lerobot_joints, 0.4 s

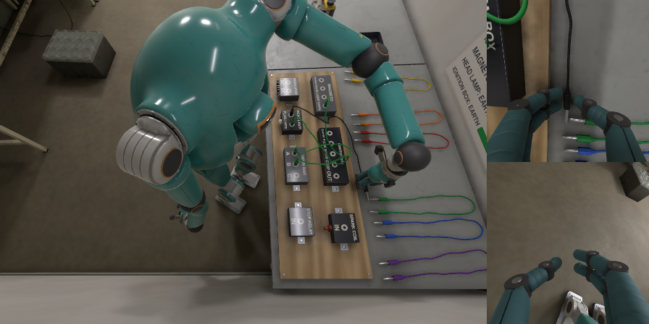R joints 21 -1 125 24 90 42 20, -128 -315 360, -67 7 -74, -38 82 43, 17, tips 0 -18 145, 12 16 146, -12 16 146. L joints 79 32 -59 77 69 -92 -91, 534 74 809, 0 0 -100, 85 53 0, 16, tips 0 17 145, 12 -16 146, -12 -16 147. Torso joints 452. Base. Camera 314 -301 1580, -22 29 -93, 87 50 -5
{"right_j1.pos": 21.4, "right_j2.pos": -0.5, "right_j3.pos": 124.6, "right_j4.pos": 23.7, "right_j5.pos": 90.5, "right_j6.pos": 41.5, "right_j7.pos": 19.9, "right_grip.pos": 13, "right_thumb_x.pos": 0.0, "right_thumb_y.pos": -17.6, "right_thumb_z.pos": 145.4, "right_index_x.pos": 11.5, "right_index_y.pos": 16.2, "right_index_z.pos": 146.5, "right_middle_x.pos": -11.5, "right_middle_y.pos": 16.2, "right_middle_z.pos": 146.5, "left_j1.pos": 79.1, "left_j2.pos": 32.2, "left_j3.pos": -58.8, "left_j4.pos": 77.2, "left_j5.pos": 68.6, "left_j6.pos": -91.9, "left_j7.pos": -91.2, "left_grip.pos": 12, "left_thumb_x.pos": 0.0, "left_thumb_y.pos": 16.9, "left_thumb_z.pos": 145.4, "left_index_x.pos": 11.5, "left_index_y.pos": -15.6, "left_index_z.pos": 146.3, "left_middle_x.pos": -11.5, "left_middle_y.pos": -16.0, "left_middle_z.pos": 146.6, "t1.pos": 451.9, "forward.pos": 0.0, "left.pos": 0.0, "turn_left.pos": 0.0}

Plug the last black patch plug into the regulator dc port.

{"right_j1.pos": 21.5, "right_j2.pos": -0.5, "right_j3.pos": 124.6, "right_j4.pos": 23.7, "right_j5.pos": 90.5, "right_j6.pos": 41.6, "right_j7.pos": 19.9, "right_grip.pos": 13, "right_thumb_x.pos": 0.0, "right_thumb_y.pos": -17.5, "right_thumb_z.pos": 145.4, "right_index_x.pos": 11.5, "right_index_y.pos": 16.0, "right_index_z.pos": 147.0, "right_middle_x.pos": -11.5, "right_middle_y.pos": 16.0, "right_middle_z.pos": 147.0, "left_j1.pos": 77.8, "left_j2.pos": 31.2, "left_j3.pos": -59.7, "left_j4.pos": 75.5, "left_j5.pos": 67.2, "left_j6.pos": -89.8, "left_j7.pos": -92.1, "left_grip.pos": 3, "left_thumb_x.pos": 0.0, "left_thumb_y.pos": 10.2, "left_thumb_z.pos": 145.4, "left_index_x.pos": 11.5, "left_index_y.pos": -10.2, "left_index_z.pos": 146.4, "left_middle_x.pos": -11.5, "left_middle_y.pos": -9.5, "left_middle_z.pos": 146.7, "t1.pos": 451.9, "forward.pos": 0.0, "left.pos": 0.0, "turn_left.pos": 0.0}
